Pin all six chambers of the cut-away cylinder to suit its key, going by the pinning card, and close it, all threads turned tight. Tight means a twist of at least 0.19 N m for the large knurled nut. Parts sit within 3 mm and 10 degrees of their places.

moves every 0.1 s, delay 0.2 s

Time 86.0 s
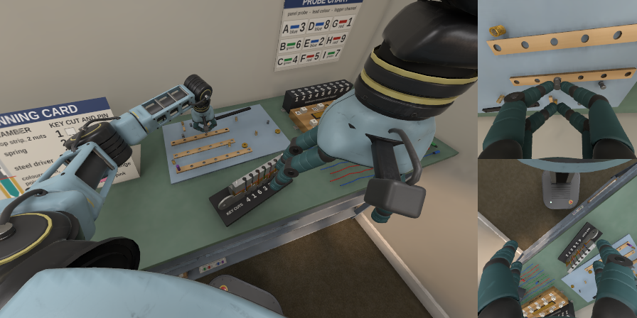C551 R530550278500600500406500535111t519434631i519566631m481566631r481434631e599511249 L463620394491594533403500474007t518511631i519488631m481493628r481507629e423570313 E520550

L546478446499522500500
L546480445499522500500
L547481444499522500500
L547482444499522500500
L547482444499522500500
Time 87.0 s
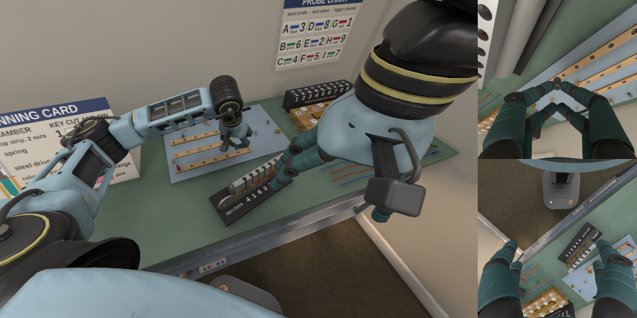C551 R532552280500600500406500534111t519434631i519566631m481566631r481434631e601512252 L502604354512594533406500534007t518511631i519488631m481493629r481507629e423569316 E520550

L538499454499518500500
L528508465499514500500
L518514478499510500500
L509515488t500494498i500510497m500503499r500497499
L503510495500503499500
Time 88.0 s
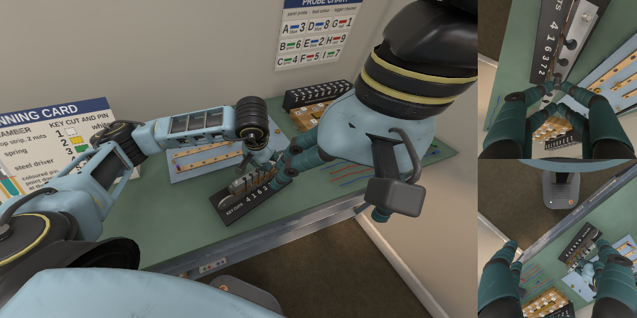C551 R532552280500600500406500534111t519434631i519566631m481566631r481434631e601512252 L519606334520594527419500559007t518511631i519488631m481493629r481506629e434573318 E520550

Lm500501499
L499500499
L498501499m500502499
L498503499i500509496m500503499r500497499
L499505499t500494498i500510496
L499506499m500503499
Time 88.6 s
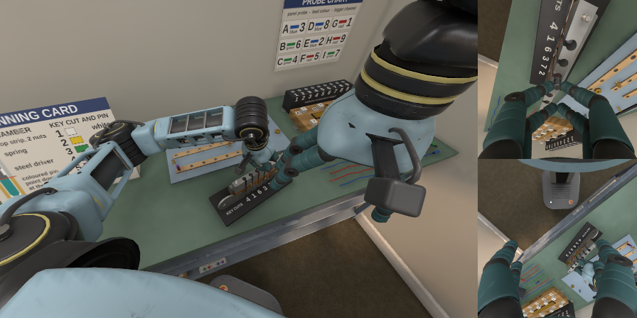C551 R532552280500600500406500534111t519434631i519566631m481566631r481434631e601512252 L519606334520594527420500560007t518511631i519488631m481493628r481507628e433573318 E520550

L500506499
L500505499
hold
hold
Lt500495498i500508496m500502499r500498499
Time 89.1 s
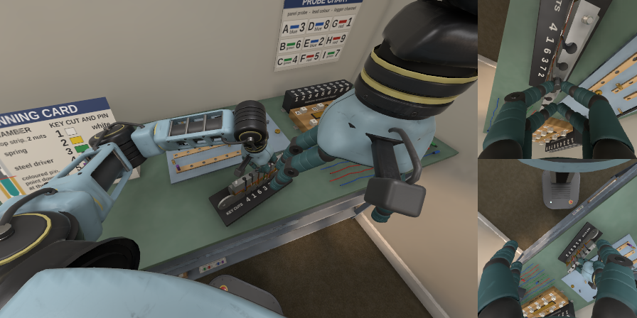C551 R532552280500600500406500534111t519434631i519566631m481566631r481434631e601512252 L518608334520594527420500560007t518511631i519488631m481493628r481507628e433574318 E520550

L499500499
hold
hold
Lt500497499i500505499m500501500r500499500
Lt500501500i500500501m500501500r500500501
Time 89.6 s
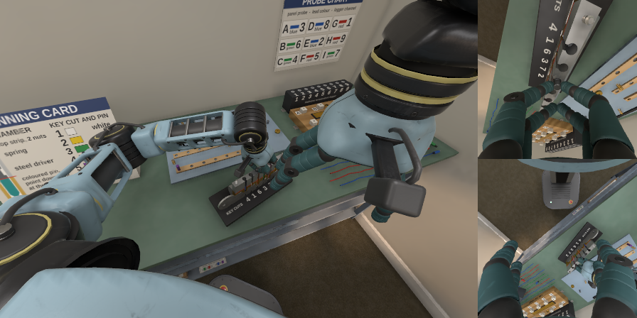C551 R532552280500600500406500534111t519434631i519566631m481566631r481434631e601512252 L518609334520594527420500560007t518511631i519488630m481493628r481507628e433574318 E520550

Lt500502500i500498500m500498500r500502500
Lt500504500i500496500m500496500r500504500
Lt500506500i500494499m500493501r500507500
Lm500492502r500508502
Li500497500m500493502r500507502
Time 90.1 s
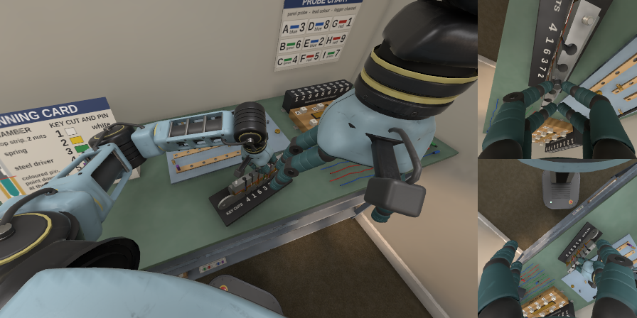C551 R532552280500600500406500534111t519434631i519566631m481566631r481434631e601512252 L518609334520594527420500560012t518514631i519486631m481491629r481509629e433574318 E520550

Lm500495501r500505501
hold
Lm500498500r500502500
L500495499e501495502
L500489499
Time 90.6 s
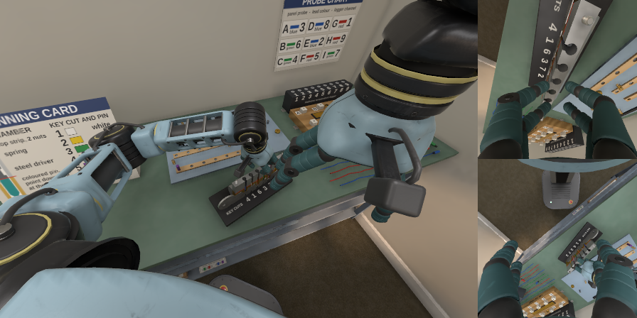C551 R532552280500600500406500534111t519434631i519566631m481566631r481434631e601512252 L518609334520594527420500560022t518519631i519481631m481482631r481518630e433574318 E520550

L496482503500498500500
L488478509500494500500
L476481519500490500500
L464487528500487500500
L455496536500485500500
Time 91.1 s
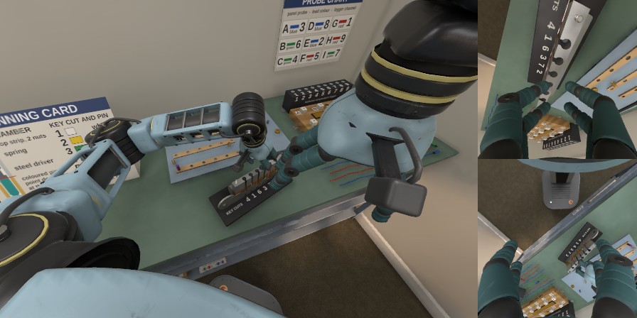C551 R532552280500600500406500534111t519434631i519566631m481566631r481434631e601512252 L517604335520594527419500558022t518519631i519481631m481482631r481518631e432571319 E520550

L450503540500484500500
L448507542501483501500
L447510542501483501500
L447510542501482501500
L447511542500482500500
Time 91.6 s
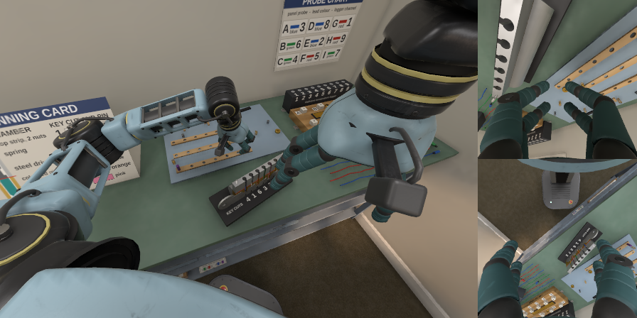C551 R532552280500600500406500534111t519434631i519566631m481566631r481434631e601512252 L499603351514594531408501539022t518519631i519481631m481482631r481518631e421569315 E520550

L447511542500482500500
L447511542501483500500
L447512542501483501500e486494492
L447512542501482501500
L447511542501482501500
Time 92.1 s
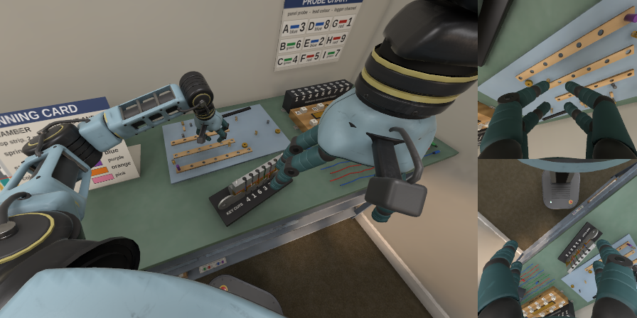C551 R532552280500600500406500534111t519434631i519566631m481566631r481434631e601512252 L479607366507594533402501518022t518519631i519481631m481482631r481518631e411568310 E520550

L447511541501482500500
L447511541501483500500
L447512541501483500500
L449514540501483501500
L451517538501483501500
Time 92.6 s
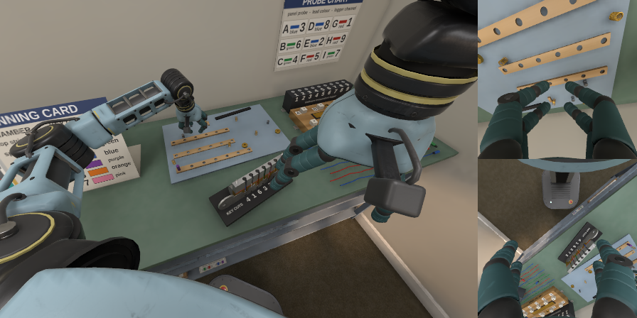C551 R532552280500600500406500534111t519434631i519566631m481566631r481434631e601512252 L456613385498594533400501492022t518519631i519481631m481482631r481518631e408567308 E520550

L457520534501484501500
L464523528501486501500
L475524519501489501500
L486523510501493501500
L494518504501496501500
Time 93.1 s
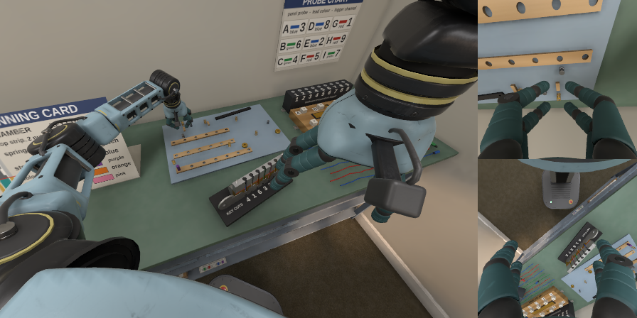C551 R532552280500600500406500534111t519434631i519566631m481566631r481434631e601512251 L437621399490594532404500471022t518519631i519481631m481482631r481518631e412568311 E520550

hold
hold
hold
L501500498
hold
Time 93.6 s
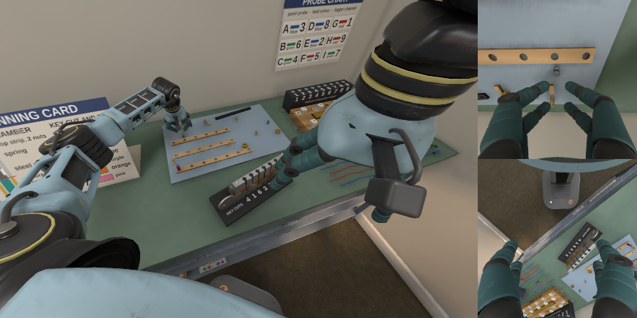C551 R532552280500600500406500534111t519434631i519566631m481566631r481434631e601512251 L435627401488594532406500466022t518519631i519481631m481482631r481518631e415570312 E520550

hold
L501507499
L501515500
L501520500500500499500
L501519499
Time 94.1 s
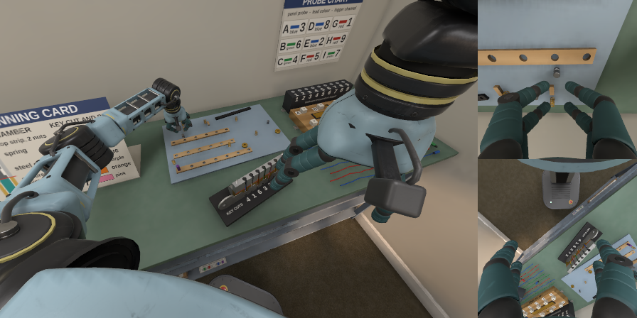C551 R532552280500600500406500534111t519434631i519566631m481566631r481434631e601512251 L435628401488594532406500466022t518519631i519481631m481482631r481518631e415570312 E520550

L501513498
hold
hold
hold
hold
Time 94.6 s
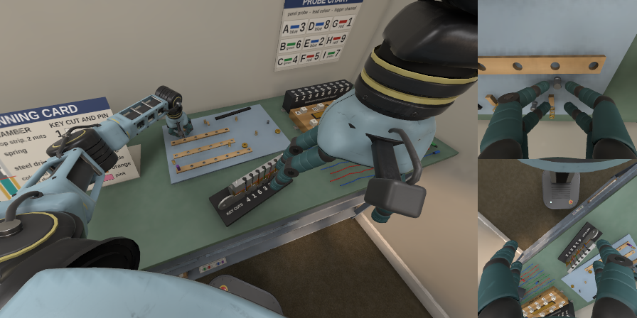C551 R530550278500600500406500535111t519434631i519566631m481566631r481434631e599511249 L434632399489594532406501466022t518519631i519481631m481482631r481518631e415571309 E520550

Lt500495500i500505500m500504500r500496500
hold
Lt500495500i500505500
Lt500496500i500505500m500504500r500496500
Lm500504500
Lt500498499i500504499m500503499r500497499
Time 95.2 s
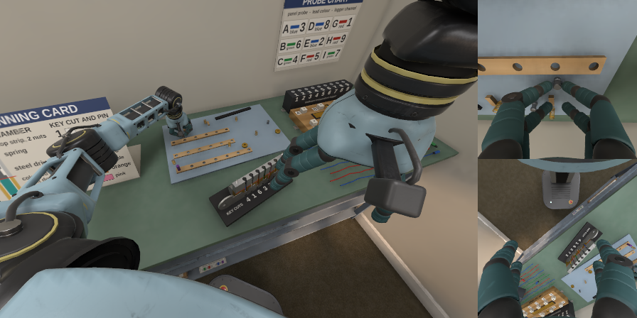C551 R532552280500600500406500534111t519434631i519566631m481566631r481434631e601512251 L435634401489594532406501466012t518513631i519486631m481485631r481515631e416573312 E520550

Lt500494497i500509496m500508497r500492497
Lt500490495i500515493m500512494r500487494
Lm500511495
Lt500490496i500515493m500508496r500492496
Lt500491497
